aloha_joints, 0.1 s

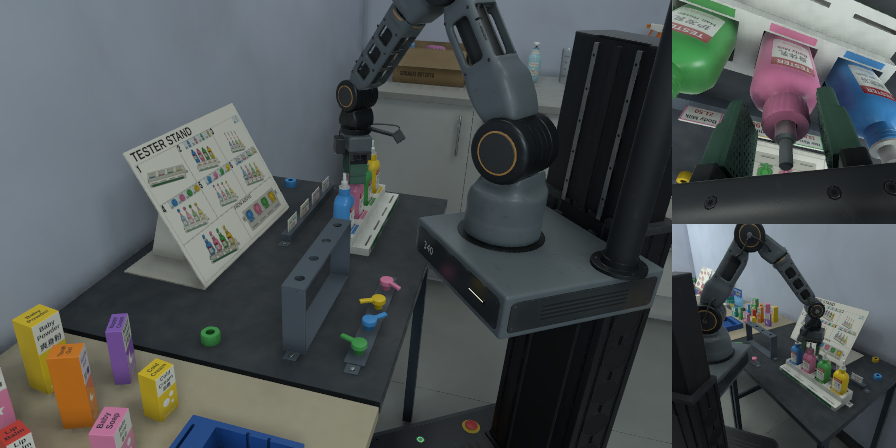R joints 67 26 117 0 37 119, 215 -369 140, 0 0 -100, 11 99 0, 49. Torso joints 545. Base. Camera 662 788 609, -30 -85 -44, -95 32 2
[1.172, 0.452, 2.043, 0.001, 0.649, 2.075, 0.52, 0.545, 0.000, 0.000, 0.000]

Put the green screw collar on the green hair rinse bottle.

[1.171, 0.446, 2.045, 0.001, 0.652, 2.083, 0.52, 0.545, 0.000, 0.000, 0.000]
